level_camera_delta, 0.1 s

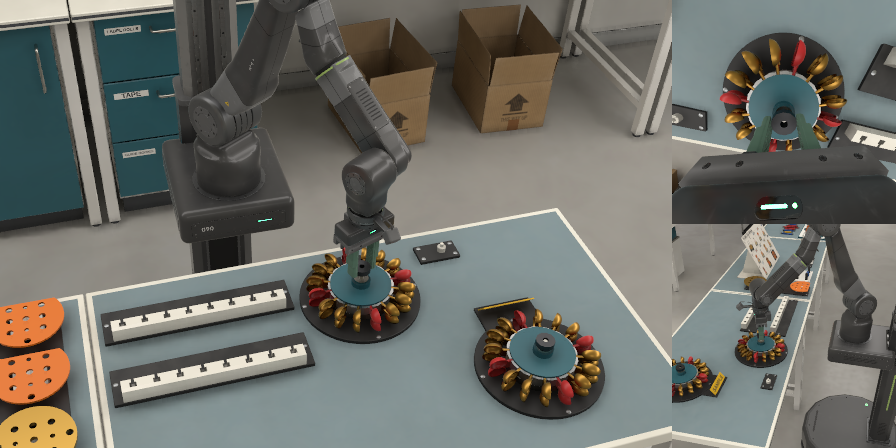R 90 1231 1305, 0 100 0, -80 0 -60, 34. Base. Camera 1313, 2 65 76, 100 -3 0

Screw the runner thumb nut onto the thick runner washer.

R501504500500500500490
